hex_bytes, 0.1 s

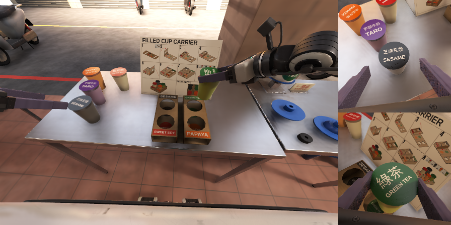R 164 252 402, -48 59 65, 80 0 60, 87. L -407 274 278, 23 76 61, 93 0 -36, 104. Base. Camera 1265, 0 77 64, 100 0 0

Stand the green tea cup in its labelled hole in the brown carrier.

7B77688638338007D858E8008008008008008002F7800800800
